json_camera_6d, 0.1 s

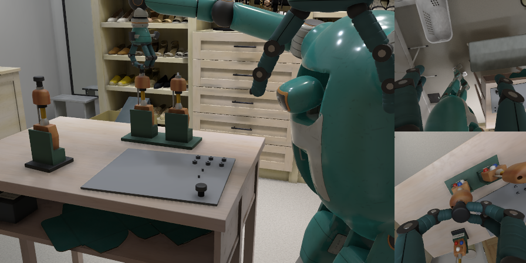R -202 -228 1344, -1 95 31, 73 22 -65, 21, tips 0 -20 128, 12 18 130, -12 18 130. L 141 -47 423, 0 95 30, -87 -15 47, 126, tips 0 75 145, 12 -74 147, -12 -74 147. Base. Camera 466, 0 -95 -31
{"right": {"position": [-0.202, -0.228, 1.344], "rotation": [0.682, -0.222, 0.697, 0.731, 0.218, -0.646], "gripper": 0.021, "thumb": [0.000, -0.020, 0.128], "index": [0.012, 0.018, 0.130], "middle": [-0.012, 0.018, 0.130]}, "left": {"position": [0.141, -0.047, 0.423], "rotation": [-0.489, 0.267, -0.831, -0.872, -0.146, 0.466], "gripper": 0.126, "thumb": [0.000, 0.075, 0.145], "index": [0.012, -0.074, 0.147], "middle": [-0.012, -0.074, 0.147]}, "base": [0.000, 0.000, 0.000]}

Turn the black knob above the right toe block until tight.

{"right": {"position": [-0.202, -0.228, 1.344], "rotation": [0.939, -0.100, 0.330, 0.345, 0.289, -0.893], "gripper": 0.005, "thumb": [0.000, -0.008, 0.123], "index": [0.012, 0.008, 0.126], "middle": [-0.012, 0.007, 0.125]}, "left": {"position": [0.142, -0.047, 0.423], "rotation": [-0.489, 0.267, -0.830, -0.872, -0.146, 0.466], "gripper": 0.126, "thumb": [0.000, 0.075, 0.145], "index": [0.012, -0.074, 0.147], "middle": [-0.012, -0.074, 0.147]}, "base": [0.000, 0.000, 0.000]}
